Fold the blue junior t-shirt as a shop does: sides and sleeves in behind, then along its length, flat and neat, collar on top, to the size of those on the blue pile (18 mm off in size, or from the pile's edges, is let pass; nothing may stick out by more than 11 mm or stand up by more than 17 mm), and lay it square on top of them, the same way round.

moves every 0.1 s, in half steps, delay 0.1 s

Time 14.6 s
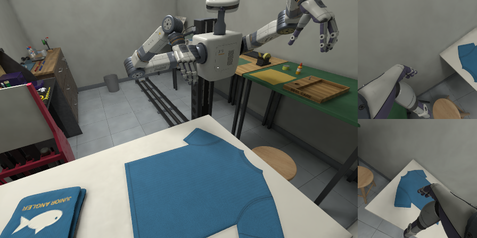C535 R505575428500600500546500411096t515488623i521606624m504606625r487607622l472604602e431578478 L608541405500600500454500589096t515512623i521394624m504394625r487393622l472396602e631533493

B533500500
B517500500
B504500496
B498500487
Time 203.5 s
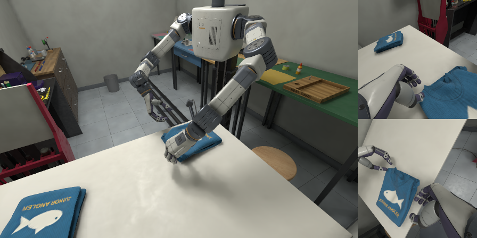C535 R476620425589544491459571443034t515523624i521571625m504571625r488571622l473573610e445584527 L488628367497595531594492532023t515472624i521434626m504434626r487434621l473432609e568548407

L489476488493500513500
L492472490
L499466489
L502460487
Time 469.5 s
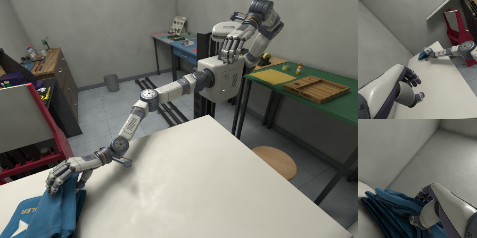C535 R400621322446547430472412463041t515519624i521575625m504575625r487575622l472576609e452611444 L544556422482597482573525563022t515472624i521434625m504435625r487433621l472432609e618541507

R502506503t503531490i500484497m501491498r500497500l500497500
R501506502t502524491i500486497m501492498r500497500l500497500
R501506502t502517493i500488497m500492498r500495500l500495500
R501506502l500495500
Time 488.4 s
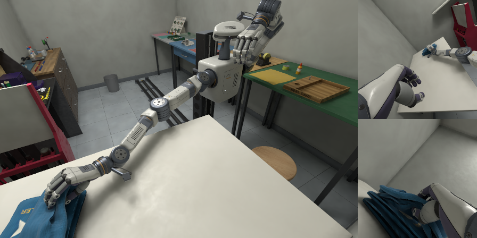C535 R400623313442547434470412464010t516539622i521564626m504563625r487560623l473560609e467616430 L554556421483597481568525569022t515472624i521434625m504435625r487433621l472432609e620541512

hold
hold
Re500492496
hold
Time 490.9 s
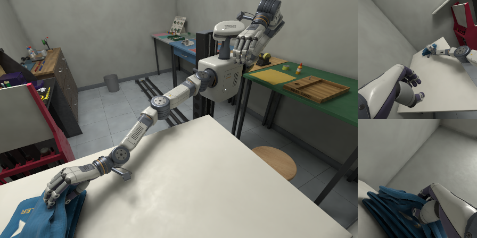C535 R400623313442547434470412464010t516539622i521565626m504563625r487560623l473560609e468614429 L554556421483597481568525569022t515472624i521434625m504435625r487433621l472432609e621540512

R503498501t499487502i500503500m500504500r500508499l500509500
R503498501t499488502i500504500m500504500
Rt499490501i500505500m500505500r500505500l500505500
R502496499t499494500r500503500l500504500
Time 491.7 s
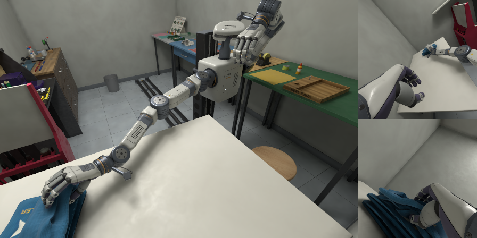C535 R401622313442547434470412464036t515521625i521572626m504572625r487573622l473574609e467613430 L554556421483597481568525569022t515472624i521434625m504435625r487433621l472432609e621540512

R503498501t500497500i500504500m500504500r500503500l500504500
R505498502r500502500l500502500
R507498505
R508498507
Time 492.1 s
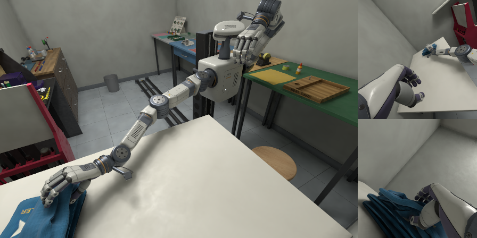C535 R401621313442547434470412464043t514518625i521576626m504576625r487576622l473579609e466613431 L554556421483597481568525569022t515472624i521434625m504435625r487433621l472432609e621540512

R511500508
R513500507
R516500507
R517500509
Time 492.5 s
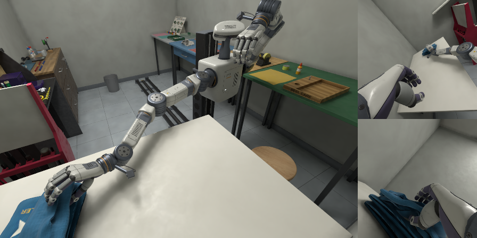C535 R404621315442547434470412464044t514518625i521576626m504576625r487577622l473579609e463611434 L554556421483597481568525569022t515472624i521434625m504435625r487433621l472432609e621540512

R515500510
R517500509
R515498510
R517498509e488498516
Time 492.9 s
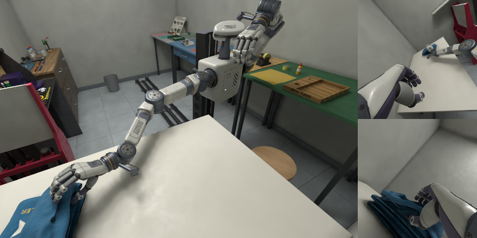C535 R407621316441547434470412464044t514518625i521576626m504576625r487577622l473579609e460609437 L554556421483597481568525569022t515472624i521434625m504435625r487433621l472432609e621540512

R515498510e486500517
R516500507
R514498508
R511498508
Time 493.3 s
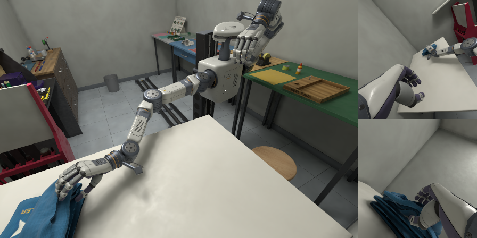C535 R409621318441547434470412464044t514518625i521576626m504576625r487577622l473579609e457609440 L554556421483597481567525569022t515472624i521434625m504435625r487433621l472432609e620541512

R510500506
hold
hold
hold
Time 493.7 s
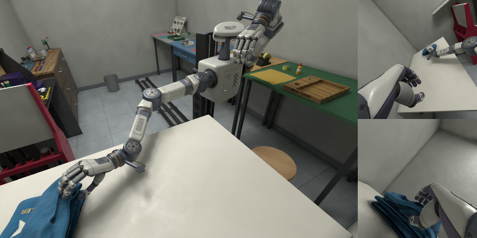C535 R411621319442547434470412464044t514518625i521576626m504576625r487577622l473579609e456608441 L554556421483597481568525569022t515472624i521434625m504435625r487433621l472432609e620541512

R504490495498494501500t501500500i500499500m500499500r500499500l500499500
R511480491496488500500t501502500r500498500l500498500
R515470489496480500500i500498500m500498500
R516468489496478500500m500499500r500498500l500498500
R518468488497476499500t500508498i500495499m500498499
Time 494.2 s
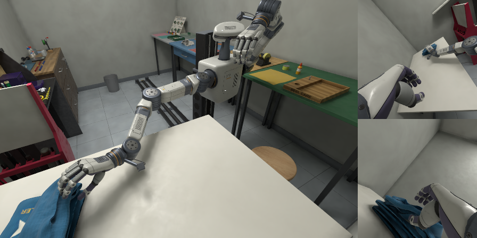C535 R413618318446545429473411464041t515519625i521575626m504575625r487575622l473577609e456608442 L554556421483597481568525569022t515472624i521434625m504435625r487433621l472432609e620541512

R521468488499474498500t500503500i500497500m500497500r500497500l500497500
R521468493502474499500t500509498i500495499m500497499r500498500l500498500
R519468496502472499500t500500501i500498500m500497500r500497500l500497500
R520472498503474498500t500507499i500496499
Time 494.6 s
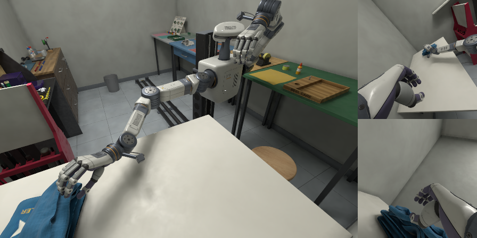C535 R417612315458545421479411460033t515524624i521571625m504572625r487572622l473574609e454606444 L554556421483597481568525569022t515472624i521434625m504435625r487433621l472432609e620541512

R517476502506474499500t500499501i500498501m500497501r500497500l500497500
R516480507511476499500t500506499i500497500m500499500
R513482511512476498500t500499501m500496501r500497500l500497500
R511488515516478496500t500507499i500496499m500498499
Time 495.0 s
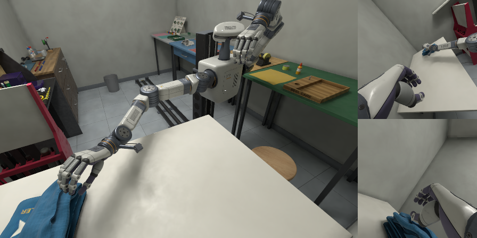C535 R421607315472549417485413453026t515528624i521568625m504569625r487570622l473572609e452605447 L554556421483597481568525569022t515472624i521434625m504435625r487433621l472432609e620541512

R505490518519482496500t500499501i500498500m500496500r500496500l500496500
R499494523521486497500t500507498i500496499m500498499
R496498525523488496500t500499501i500498501m500496501r500496500l500496500
R490500531524492494500t500506499i500498500m500499500r500498500e495458516
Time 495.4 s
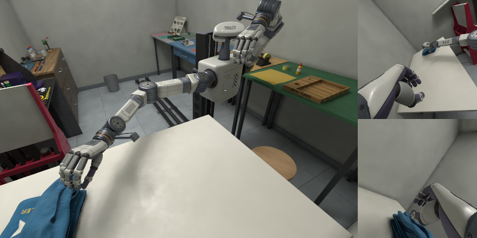C535 R422606318483559421490419442019t515531624i521564625m504566625r487566622l473568609e451601450 L554556421483597481568525569022t515472624i521434625m504435625r487433621l472432609e620541512

R485502534526496493500t500499501i500498501m500496500r500497500l500497500
R479504537527500494500t500507498i500496499m500497499
R476506539527502494500t500499501i500498500m500496500r500497500l500497500
R471506542525504495500t500506499i500497499m500499500
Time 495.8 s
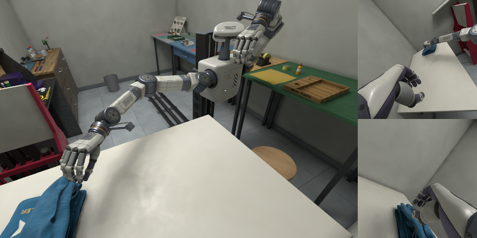C535 R420607325488571431489430429013t515534624i521561625m504562625r487563622l473565609e451592454 L554556421483597481568525569022t515472624i521434625m504435625r487433621l472432609e620541512

R469504543524508494500t500498501i500499500m500497500r500498500l500497500
R467504544524510494500t501506498i500496499m500498499
R467504544522512495500t500499501i500499501m500497500r500498500l500498500
R467502544520514496500t500505499i500498500m500499500
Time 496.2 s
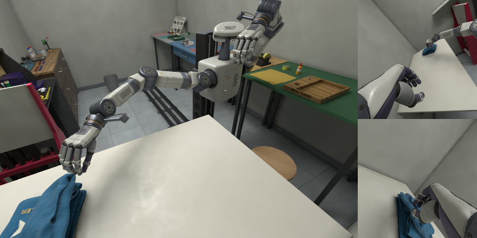C535 R414608333489582444483443420007t515537623i521559625m504559625r487560622l473561609e451584456 L554556421483597481568525569022t515472624i521434625m504435625r487433621l472432609e620541512

R466502542520514496500t499498502i500499501m500498501r500498500l500498500
R470502540519514496500t500505499i500497499m500498500l500499500
R473502533514512497500t500497501i500501500m500501500r500499500
R482500521508508498500i500501500m499500500
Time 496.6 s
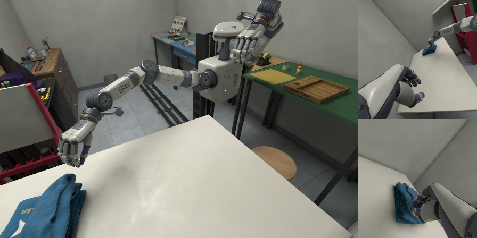C535 R408609342487589456474454415003t515539624i521556625m504557625r487558622l473560609e453578458 L554556421483597481568525569022t515472624i521434625m504435625r487433621l472432609e620541512

Ri500501501
Rm500499500
hold
hold
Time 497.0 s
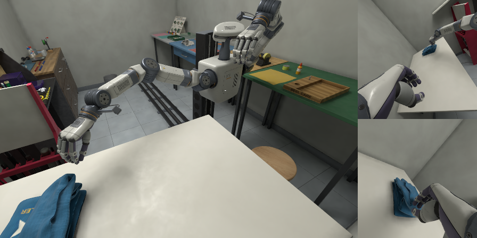C535 R406609345486590459471457414005t515537624i521557626m504557625r488558622l473560609e454576459 L554556421483597481568525569022t515472624i521434625m504435625r487433621l472432609e620541512

R496504505498502501500
R489510509497502502500
R484514513492502502500
R482516512492500502500
R480518513490500503500
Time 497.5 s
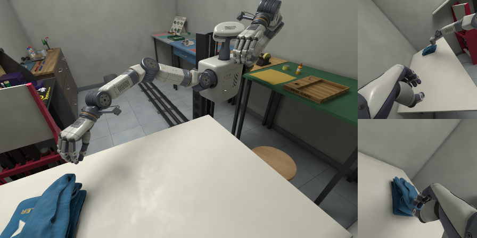C535 R404610346485589458470455416005t515537624i521557626m504557625r488558622l473560609e453576461 L554556421483597481568525569022t515472624i521434625m504435625r487433621l472432609e620541512

R480520513490500503500
R480522513489502504500
R479520512489502504500
R480522509489502504500
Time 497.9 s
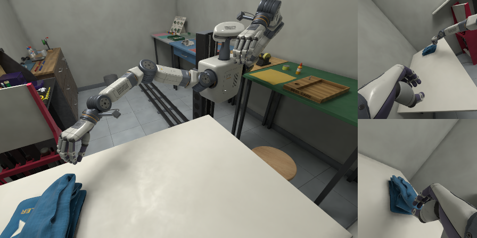C535 R401614348483586452471449419005t515537624i521557626m504557625r488558622l473560609e449580465 L554556421483597481568525569022t515472624i521434625m504435625r487433621l472432609e620541512

R481524506489500504500
R480526504489500504500
R479526503487500505500
R479526500487500505500
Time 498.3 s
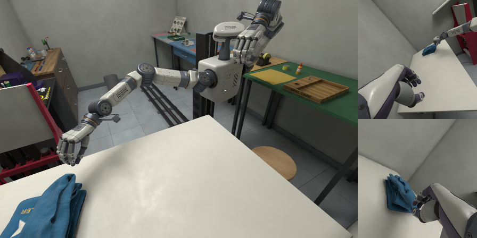C535 R397618349481581445472442423005t515537624i521557626m504557625r488558622l473560609e446586468 L554556421483597481568525569022t515472624i521434625m504435625r487433621l472432609e620541512

R482528496487500505500
R483530494485500506500
R483532494483500507500
R484532495483500507500
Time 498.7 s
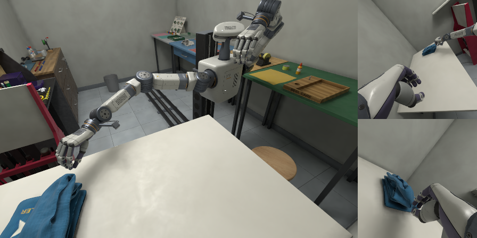C535 R393623349478575438474434429005t515537624i521557626m504557625r488558622l473560609e443597470 L554556421483597481568525569022t515472624i521434625m504435625r487433621l472432609e620541512

R484528495485500506500
R485524494489500504500
R488518491492500502500
R491514489
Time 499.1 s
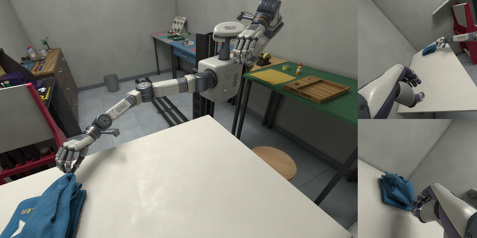C535 R390628347475568431477427436005t515537624i521557626m504557625r488558622l473560609e442613470 L554556421483597481568525569022t515472624i521434625m504435625r487433621l472432609e620541512

R494508485
R500506479
R502504478
R504502482
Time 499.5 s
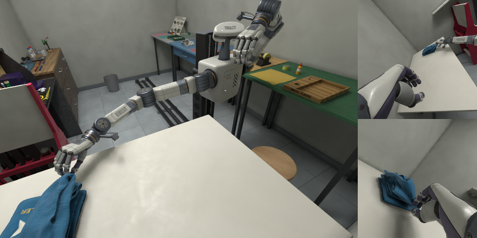C535 R389630345475567430477426437005t515537624i521557626m504557625r488558622l473560609e444618465 L554556421483597481568525569022t515472624i521434625m504435625r487433621l472432609e620541512

R502500487
R501500490
R502500492
R502500492
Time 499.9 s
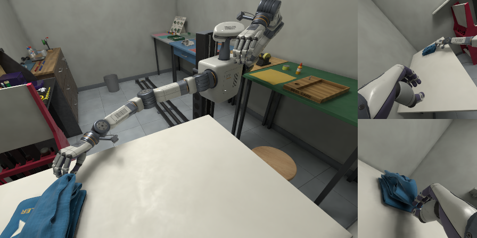C535 R389630342475567430477426437005t515537624i521557626m504557625r488558622l473560609e445618462 L554556421483597481568525569022t515472624i521434625m504435625r487433621l472432609e620541512

R501500490
R501500490
R501500490
R503500489
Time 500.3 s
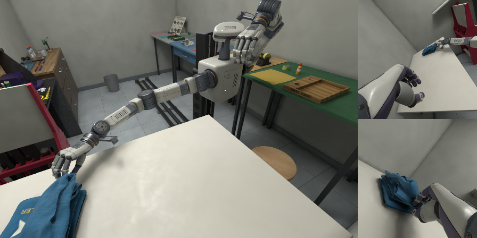C535 R389630340475567430477426437005t515537624i521557626m504557625r488558622l473560609e446619460 L554556421483597481568525569022t515472624i521434625m504435625r487433621l472432609e620541512

R503500489
R503500489
R501500490
R503498489
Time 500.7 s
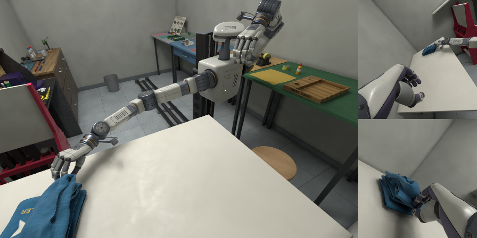C535 R390630338475567430477426437005t515537624i521557625m504557625r488558622l473560609e447619458 L554556421483597481568525569022t515472624i521434625m504435625r487433621l472432609e620541512

R501498490
R503500489
R501502490
R501502490i500501500
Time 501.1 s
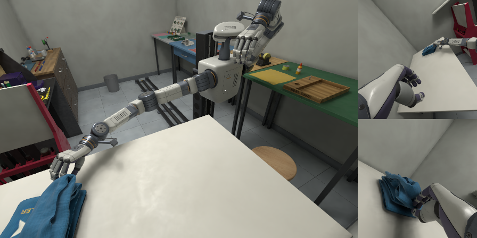C535 R390630336475567430477426437005t515537624i521556625m504557625r488558622l473560609e448619455 L554556421483597481568525569022t515472624i521434625m504435625r487433621l472432609e620541512

R502500492
hold
Rm500501501
hold
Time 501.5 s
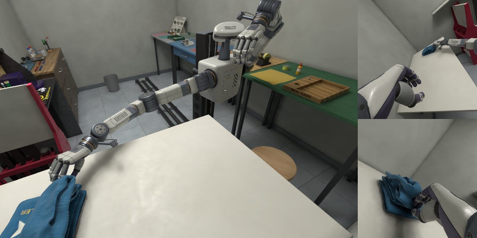C535 R391630335475567430477426437005t515537624i521557625m504557625r488558622l473560609e449619454 L554556421483597481568525569022t515472624i521434625m504435625r487433621l472432609e620541512

hold
hold
hold
hold
Rm500500499
hold
hold
hold
Rm500500501
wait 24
R499500503
R498498508
R498498513
R499498514
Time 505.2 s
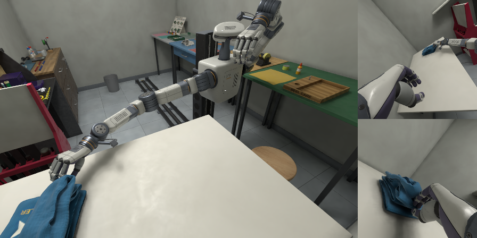C535 R390630336475567430477426437005t515537624i521557625m504557625r488558622l473560609e449619455 L554556421483597481568525569022t515472624i521434625m504435625r487433621l472432609e620541512

R499498514
R497500515
R496500518
R498500517
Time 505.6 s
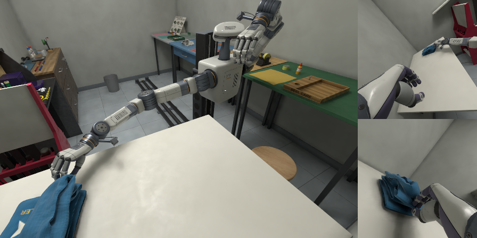C535 R390630338475567430477426437006t515537624i521557625m504557626r488558622l473560609e447618458 L554556421483597481568525569022t515472624i521434625m504435625r487433621l472432609e620541512

R496500518502500499500
R498500517503500498500
R496502518505500497500
R495504516506500499500
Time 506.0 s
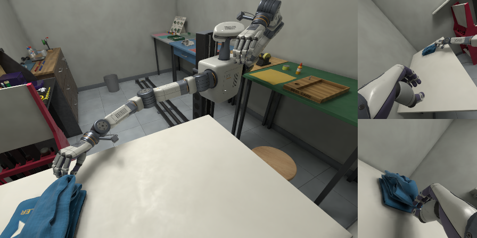C535 R390630342475568431477427436006t515537624i521557625m504557626r488558622l473560609e445617462 L554556421483597481568525569022t515472624i521434625m504435625r487433621l472432609e620541512

R495506512506500499500
R498508508
R498510505503500498500
R497512504
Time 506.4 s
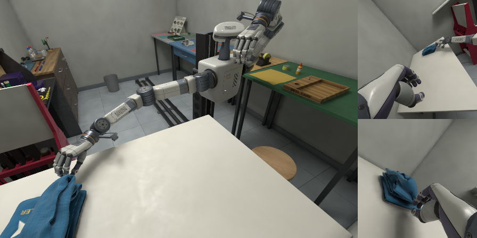C535 R389631344476570433476429434006t515537624i521557625m504557626r488558622l473560609e444615464 L554556421483597481568525569022t515472624i521434625m504435625r487433621l472432609e620541512

R498514501503500498500
R500514500
hold
hold
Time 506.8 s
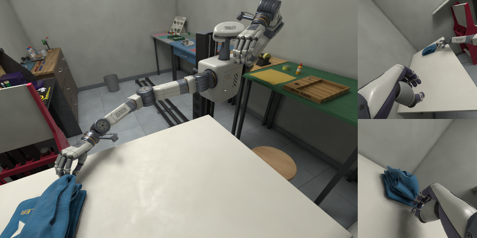C535 R389634344476572435476430432006t515537624i521557625m504557626r488558622l473560609e444615464 L554556421483597481568525569022t515472624i521434625m504435625r487433621l472432609e620541512

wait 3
R498500497
R496500493
R497500490
R497500490498500501500
